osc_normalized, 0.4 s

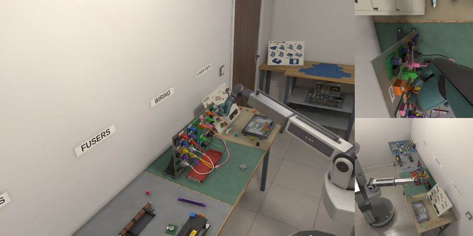R 819 -272 1121, 77 63 -12, -9 -7 -99, 0, tips 16 42 121, 16 62 122, 7 33 70, -8 29 64, -17 31 57. Base. Camera 397 1299 1964, 35 -81 -47, -93 -37 -6

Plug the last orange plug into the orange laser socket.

[0.001, -0.011, -0.013, 0.079, -0.122, -0.007, 1.00, 0.005, 0.044, -0.025, 0.013, -0.056, -0.022, 0.000, 0.000, 0.000, 0.000, 0.000, 0.000, 0.000, 0.000, 0.000, 0.000, 0.000, 0.000]
